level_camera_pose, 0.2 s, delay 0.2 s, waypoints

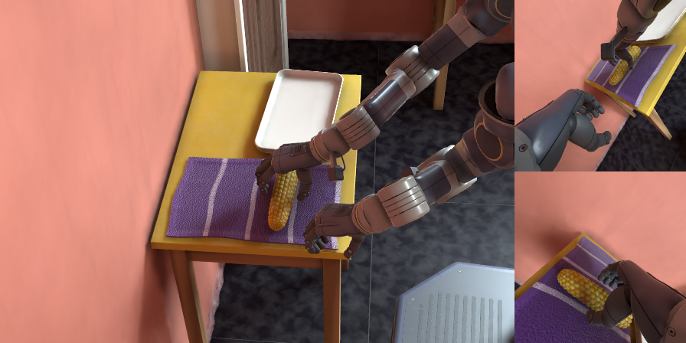R -26 1227 1189, -21 98 3, -97 -21 14, 63, tips 15 8 124, 21 85 125, 4 85 125, -13 86 122, -27 88 109. L 72 1160 977, -9 100 1, 83 8 -55, 36, tips 15 -21 124, 21 -72 125, 4 -72 125, -12 -73 122, -28 -75 109. Base. Camera 2008, -5 70 71, 100 7 0
R493807547479598503403479514063t500500500i500500500m500500500r500500500l500500500 L518790494491600501583508445036t500500500i500500500m500500500r500500500l500500500 B500500500

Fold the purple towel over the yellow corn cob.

R506801554484599501401484500037t500514500i500488500m500488500r500488500l500488500 L518795506492600501583508445036i500501500r500499500 B499500500
